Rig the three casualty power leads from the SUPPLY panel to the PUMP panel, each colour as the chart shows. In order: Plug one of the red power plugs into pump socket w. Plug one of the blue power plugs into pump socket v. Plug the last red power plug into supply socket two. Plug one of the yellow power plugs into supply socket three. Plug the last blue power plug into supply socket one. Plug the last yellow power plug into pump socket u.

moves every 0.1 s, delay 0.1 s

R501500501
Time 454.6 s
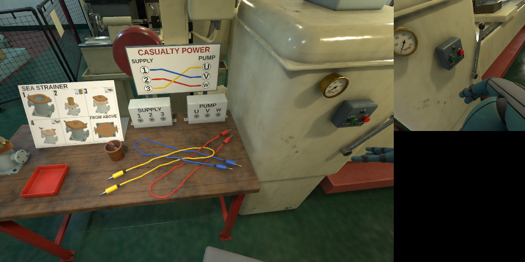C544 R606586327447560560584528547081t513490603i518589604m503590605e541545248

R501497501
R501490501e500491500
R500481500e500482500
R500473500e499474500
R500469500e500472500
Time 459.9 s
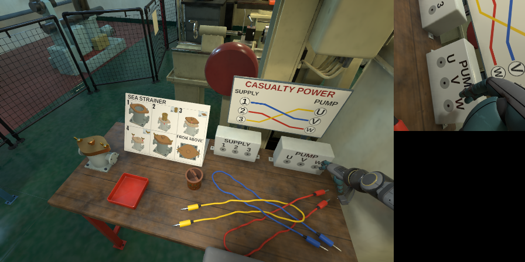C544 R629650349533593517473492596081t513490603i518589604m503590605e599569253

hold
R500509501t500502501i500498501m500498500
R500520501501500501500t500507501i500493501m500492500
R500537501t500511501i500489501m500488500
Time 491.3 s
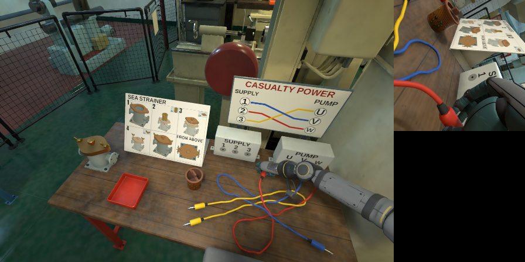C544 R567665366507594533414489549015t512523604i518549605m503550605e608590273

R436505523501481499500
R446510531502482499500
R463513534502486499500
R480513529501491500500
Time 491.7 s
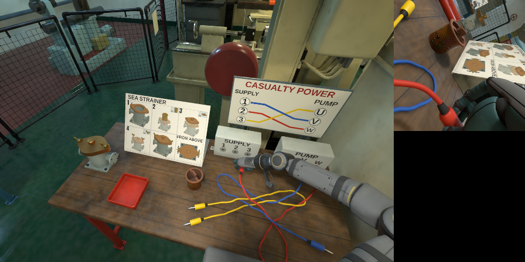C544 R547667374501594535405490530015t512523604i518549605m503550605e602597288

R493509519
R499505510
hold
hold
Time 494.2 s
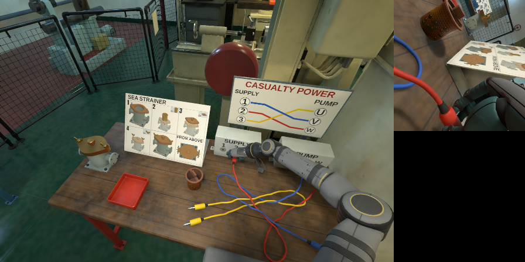C544 R545670387499594535404490525015t513523604i518549605m504550606e598605297

R502499507t506538480i498476487m500486492
R503499509t507545470i498470481m500483490
R504500509t507546470i497470481
R504500508t506546469i498468480m500482490
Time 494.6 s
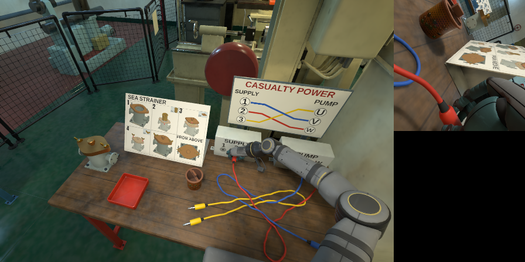C544 R546670389499594535404490524013t515524604i518549605m504550605e597606298

R505500508t506545470
R505500508
R507500509
R508500511
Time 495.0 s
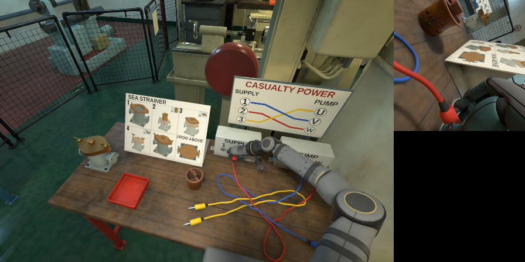C544 R546670390498594535403490524013t515524604i518549605m503549605e596607299

R509500511
R509500512
R509500513
R509500514
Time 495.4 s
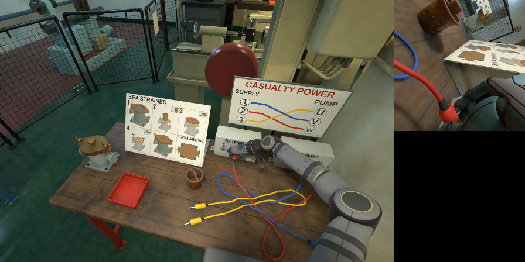C544 R547670392498594534403489523012t517525604i518549605m504550605e595608301

R508500513
R507500510
hold
hold
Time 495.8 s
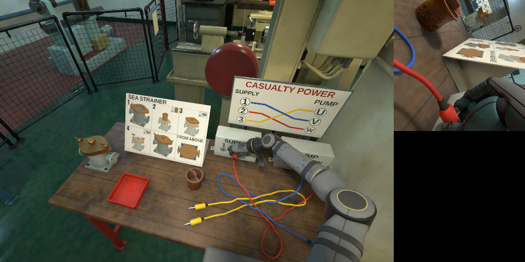C544 R548670394498594534403489523013t516525604i518549605m504550605e594608302

hold
R504500504
R502499500
R500499498
R499499497
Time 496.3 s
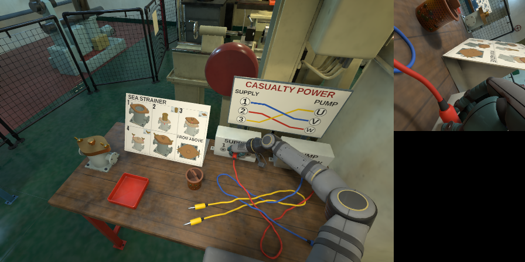C544 R547670393498594535403490524013t516525604i518549605m503550605e594608301

R499499497
hold
hold
hold
R500498499500500500500t505538479i499474486m501486493
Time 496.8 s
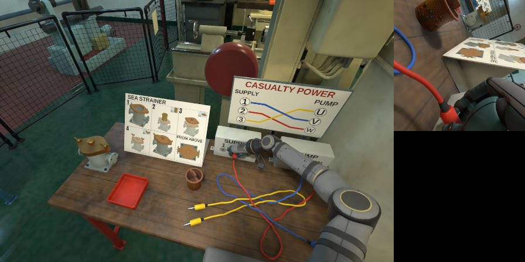C544 R547670392499593536404490524013t515524604i517549605m503550605e595607300

R501498499t501514496i500491497m500495498
Rt500499500i500501500m500501500
R500497499t500499500i500501500m500501500
R500497499t500499500i500502500m500502500
R500495498t500499499i500502499m500502499
R500490495t500497499i500506499m500505499
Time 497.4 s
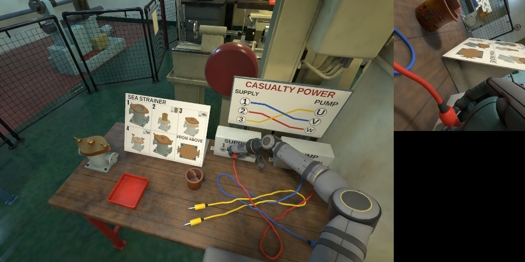C544 R547669392499594535404490524019t514521604i518552606m503552605e595606300

R500483491500501500500t499492500i500511500m500510500
R499471484500506503500t499488500i500515500m500515500
R497463475499511505500t499485500i500517500m500517500e516468474
R493467467498516508500t499490500m500513500
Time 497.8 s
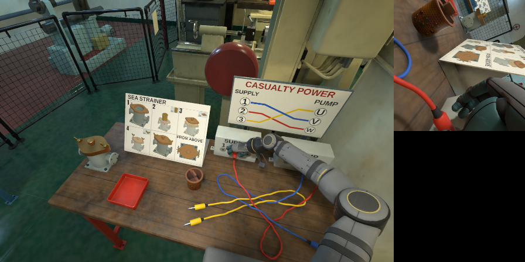C544 R547663389499593536405488528039t513513604i518564605m503564605e598600295

R489479461497520510500
R485492457496521511500
R484500456495521511500
R486504461495518510500
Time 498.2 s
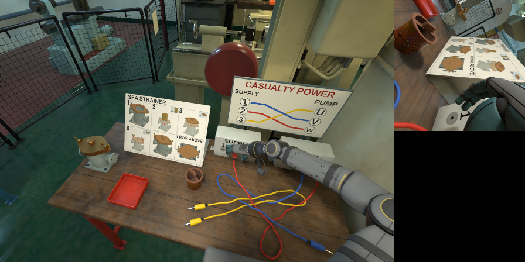C544 R543656377497594533415480548056t512505604i518573605m503574605e600585285

R489504469496513508500
R494503481497508505500
R497501491
hold
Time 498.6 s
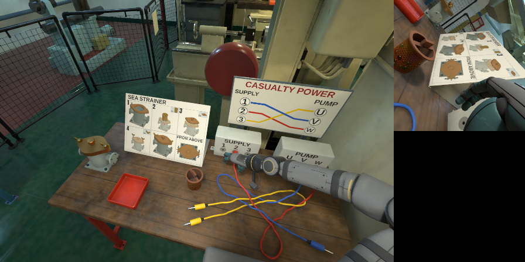C544 R539657367493595530424475561056t512505604i518573605m503574605e598577282

R500500500500500500500
hold
hold
B496502500
B485508500
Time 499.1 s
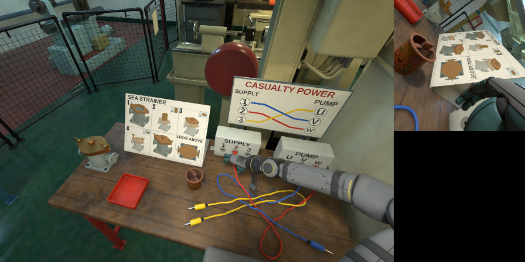C544 R539657367493595530425475561056t512505604i518573605m503574605e597577281

B472515500
B463519499
B463519499
B472515499
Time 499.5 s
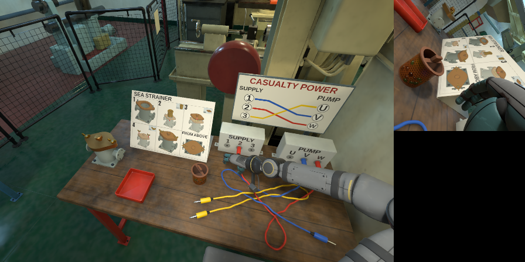C544 R539657367493595530425475561056t512505604i518573605m503574605e597577280

B487507500
hold
hold
hold
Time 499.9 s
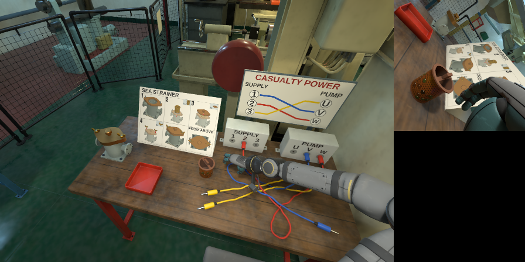C544 R539658367493595530425475561056t512505604i518573605m503574605e598577282

hold
hold
hold
R497501493499502502500
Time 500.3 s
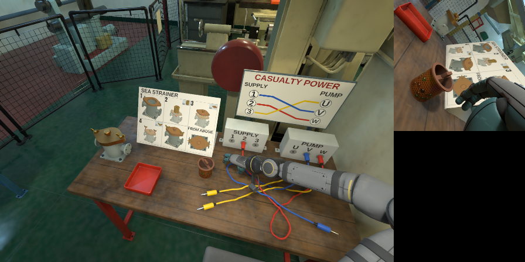C544 R539657367493595530425475561056t512505604i518573605m503574605e598577282

R492502486497505504500
R486504474495509507500
R481505467493513510500
R479507465491515511500
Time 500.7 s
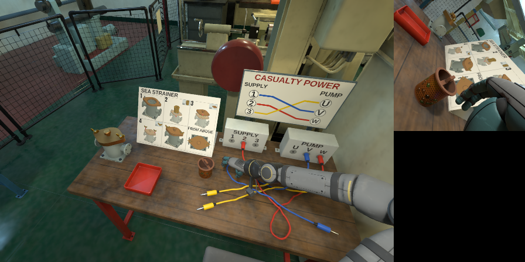C544 R535658360489596527432474568056t512505604i518573605m503574605e595572280

R480507469490517512500
R481508476489517512500
R483508481488516512500
R483509480487514512500
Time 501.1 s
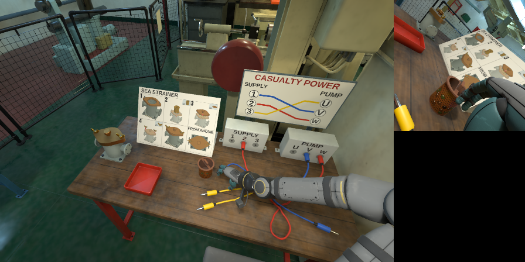C544 R528661351480596518450474583056t512505604i518573605m503574605e589566282

R483510476486513512500
R482514469485512513500
R483518464484510513500
R487519471486508511500
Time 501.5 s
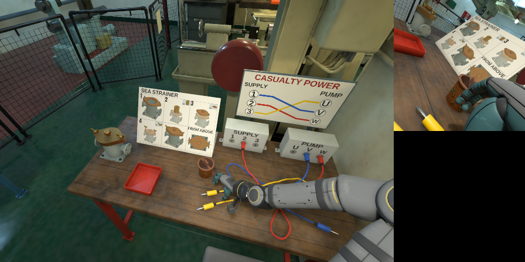C544 R522665341468595506465483592056t512505604i518573605m503574605e588567283

R491516482489505508500
R495511492
R498506498497501502500
R500502500
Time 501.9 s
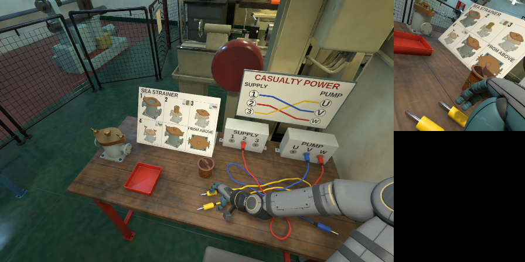C544 R519670336462592498470489595056t512505604i518573605m503574605e590570286

hold
hold
R497508500t500507500i500494500m500495500
R493517500
R489526500500501500500i500494500
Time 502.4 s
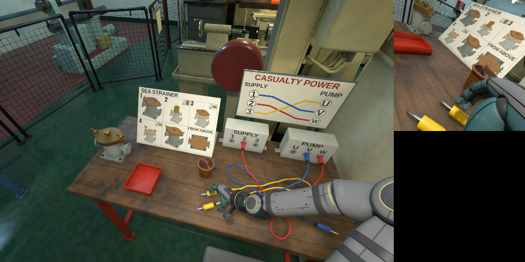C544 R519671337462592498470489595052t512507604i518571605m503572605e590572288

R488528501t500505500i500495500m500495500
R490524500t500504500i500495500m500495500
R493518500t500504500i500495500m500495500
Rt500504500i500495500m500495500
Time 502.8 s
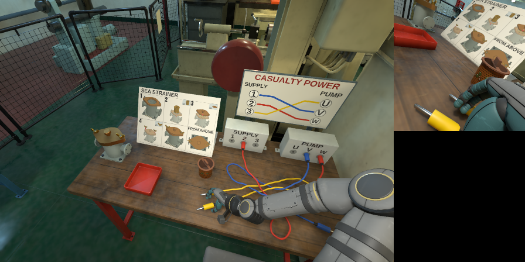C544 R515679336462592499471489595039t513513604i517564605m503566605e589579296

Rt500504500i500496500m500495500
Ri500496500m500495500
R500501500t500503500i500496500m500495500
Rt500504500i500496500m500495500
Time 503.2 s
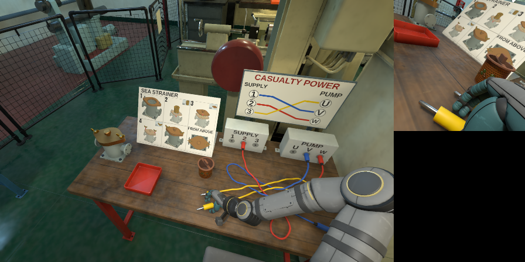C544 R515681337462592499471490595031t513516604i517559605m503560605e588580297

Ri500496500m500495500
Rt500504500i500496500m500495500
Rt499504500i500496500m500495500
Ri500496500m500495500
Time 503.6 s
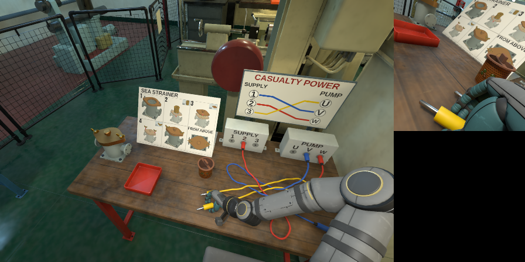C544 R515681336462592499471490595023t513519604i517555605m503554605e588580297

Rt499504500i500496500m500495500
Rt500504500i500496500m500495500
Rt500499500i500499500m500497500
R504498501t500507499i500496499m500498499
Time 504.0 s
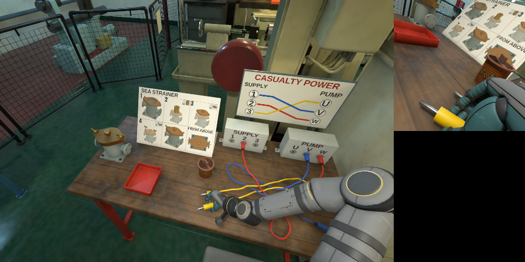C544 R515681337462592499471489595017t513521605i517551606m503551606e588580297

R509492503t501514496i500492497m500496498
R515483514t502520493i500489495m500495497
R518473529500502499500t501513496i500493497m500497498
R517465543500504498500t501513496i499491497m501495498
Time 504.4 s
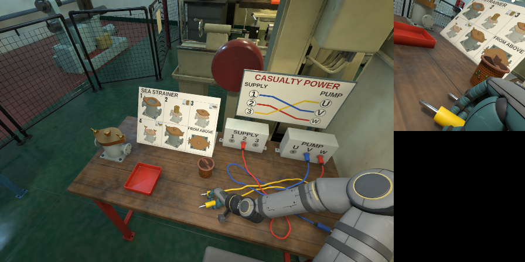C544 R518677340462593499472489595015t513524604i518551605m503551605e589576293

R513460551501506496500
R508454546502510495500
R505447534503515493500
R506448523503519492500
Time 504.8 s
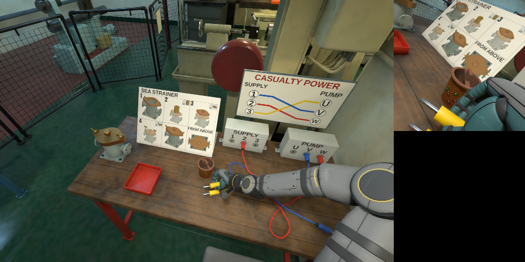C544 R522663355467594503481490598015t513523604i517551605m504551605e578563289

R510456519504521492500
R514469518504523493500t500515496i500490497m500494498
R517480516505523494500t501517495i500489496m500493497
R519489513504524494500t501519495i500488496
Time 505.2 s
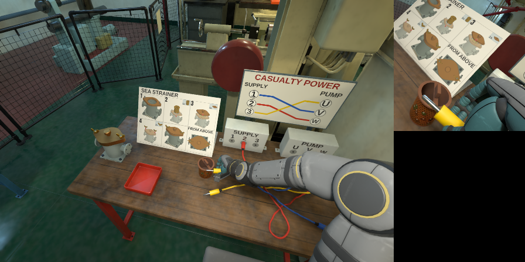C544 R526652361477596514504487599015t513523604i518550605m504550606e560551282

R521496509504524495500t501519494
R522501506503525496500
R522505505503525498500
R521507505502525499500
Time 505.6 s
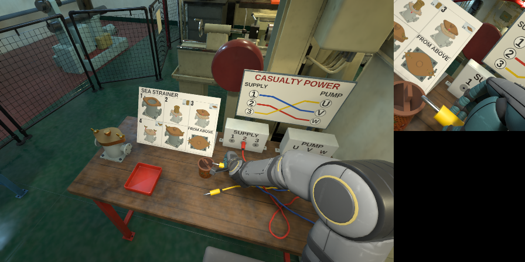C544 R533651365486596523530482594015t513523604i519550605m504550606e552550282

R521508507502524500500
R520507510501524501500e501509517
R520507512501524502500
R520506515501525503500
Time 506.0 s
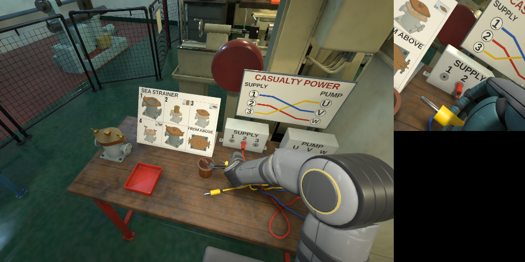C544 R538653367491596527552481583015t514523604i519550605m504550605e552552286

R521506517501525504500
R521506519501524504500
R522506519501524504500
R522505519500524504500
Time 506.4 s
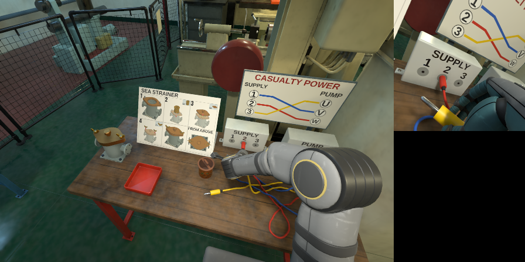C544 R546655374495595531576483563015t514523604i519550605m504550605e553557293

R524505519500524505500
R526504517500524505500
R528504514501524505500
R529503510501524505500
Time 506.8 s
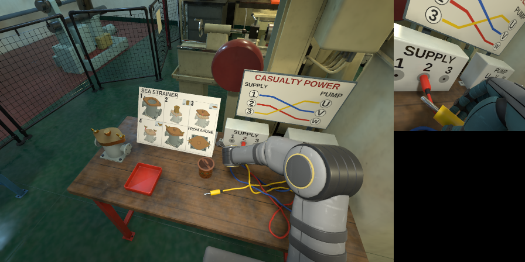C544 R554657379499595531591488540015t514523604i519550605m504550605e554562299

R531503506501523505500
R531503505501523505500
R531506505501523504500
R529510508502524504500
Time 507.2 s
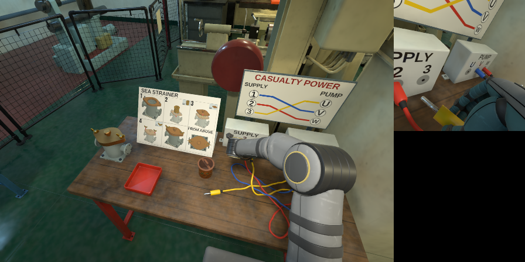C544 R564658382502595532599493514015t514523604i519550605m504550605e556566303

R525516512503524504500
R520521516504524504500
R514526519505523504500
R509525518504519503500
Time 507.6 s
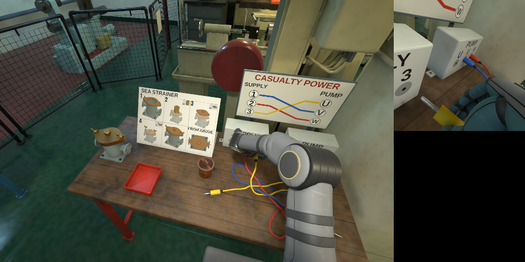C544 R571664386507594535599498487015t514523604i519550605m504550605e557576310

R505520515503512502500
R503513510
R502507506501502500500
hold
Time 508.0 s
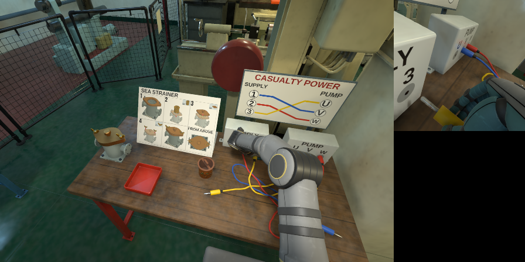C544 R572670391509593536597500476015t514523604i519550605m504550605e556584314

hold
Rt500516495i498489496
R501499499t499513497i499491497m500495498
hold
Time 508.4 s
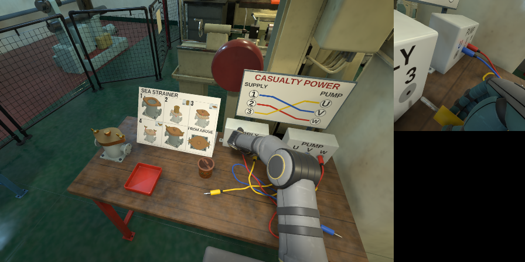C544 R572670391509593536597500476015t514523604i517551605m504550605e556585314

Rt499513496
hold
hold
hold
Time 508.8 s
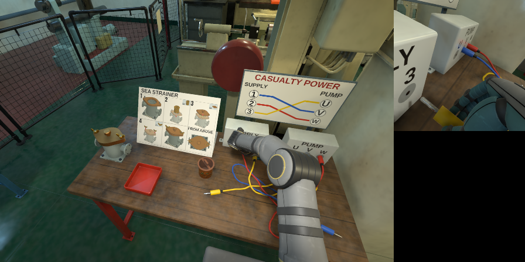C544 R572670391509593536597500476015t514523604i518550605m504550605e556584314

hold
hold
R501501506
R501502511
R502502513
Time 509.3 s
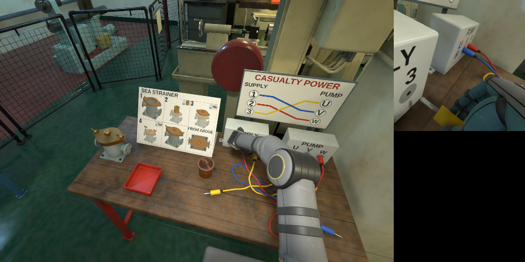C544 R572671392509593536597500476015t514523604i518550605m504550605e556586315

R502501512t500516496i499490497
R503500510t500518495i499489496m500494498
R503500509t501520494i499488495m500494497
R503498508t500517495i499490496
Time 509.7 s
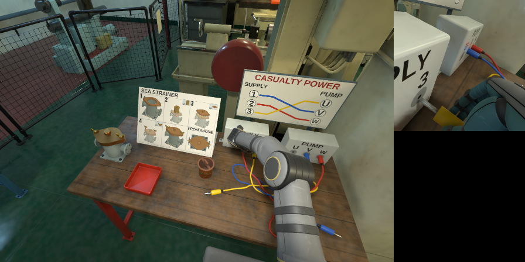C544 R573671396509593536597500476015t513523605i518550605m504550605e556590316

R503497506t500514496i499492497m500495498
R503497504t500515496i499491497
Rt500514496i499492497
hold
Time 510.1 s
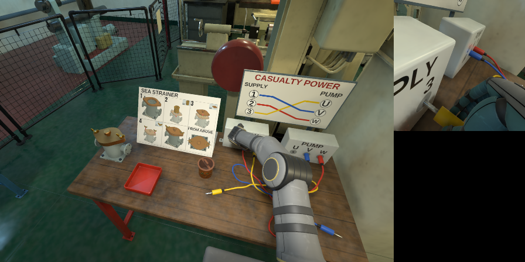C544 R574670398509593536597500476015t513523605i517550605m503550605e556591316

hold
R502498503t501518494i500489496m500494497
R503498506t503528488i500482492m501490495
R503498508t504535483i499477489m501487494
R503498509t505537481i498476487m501486493
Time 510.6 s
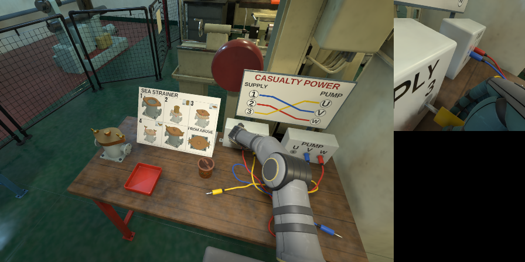C544 R574670399509593536597500476014t513524604i520550605m504550605e556592317

R501499509t506541477i495474485m500485492
R501500509t508543472i497471482m500483490
R500501509t509545470i498470481m501482490
R500500509
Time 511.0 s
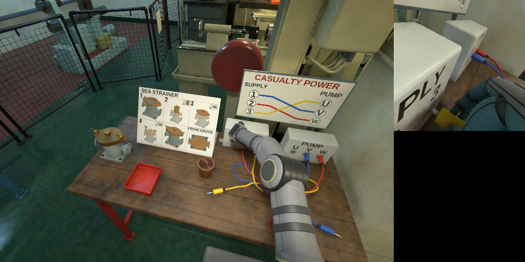C544 R575670401509593536597500476013t511525604i517550605m503550605e555595318

R500500511
R500501513
R500501513
R500501513
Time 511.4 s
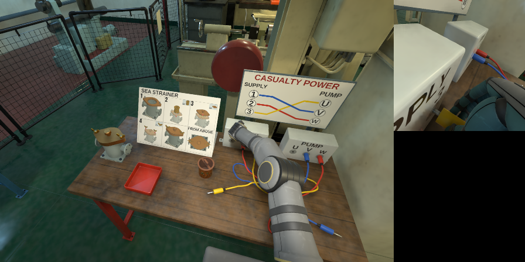C544 R575670403510593535597499475013t510525604i517550605m503550605e554598319

R500502514
R501502512
hold
hold
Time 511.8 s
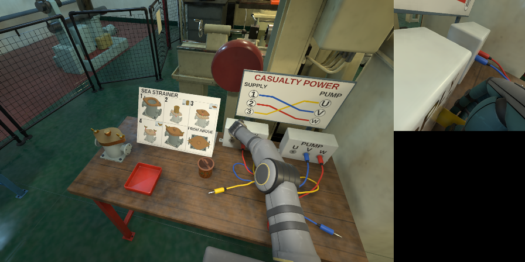C544 R575670405510593535597499475013t510526604i517550605m503551605e553601320

R500502508
hold
hold
hold
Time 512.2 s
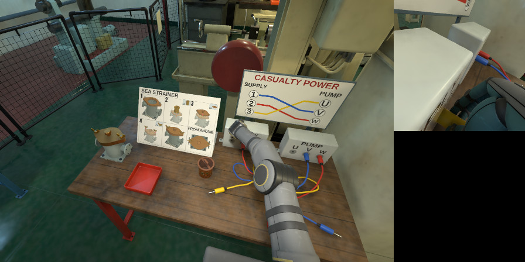C544 R575670405510593535597499475013t509526604i517550605m503551605e553602320

R499501504
R500500499
R500500497
R500500496
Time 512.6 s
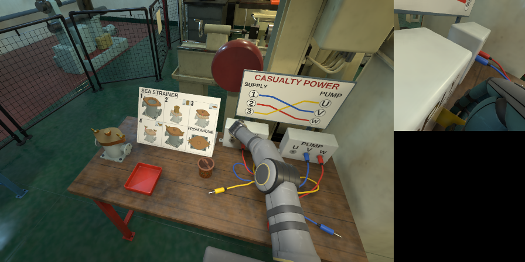C544 R575670404509593536597500476013t511525604i518550605m503551605e554599319

R500500496
Rt508542473i498471483m501483491
Rt506537480i498475487m501486493
Rt506539477i498473485m500485492
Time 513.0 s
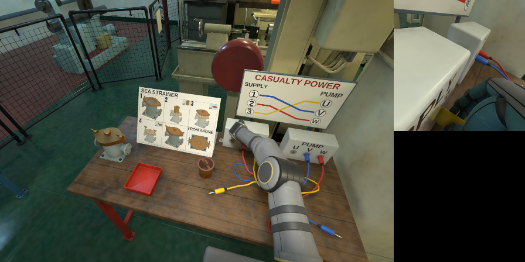C544 R575670403509593536597500476013t513525604i518550605m506551605e555597318

Rt506543473i498471483m498483491
Rt507544470i497469481m500482490
R500499498t503526490i499483493m501491496
R500499498t501500500i501500500m501499500
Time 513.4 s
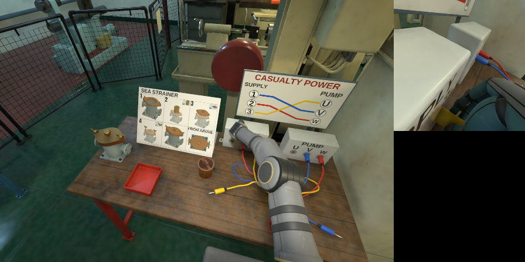C544 R575670403509593536597500476013t512525604i519550605m502551605e555597318

R500498499t501499500i500501500m501501500
R500498499t500499500i499502500m501502500
R500497499t500499499i499502499m501502499
Rt500498499i499502499m501503499
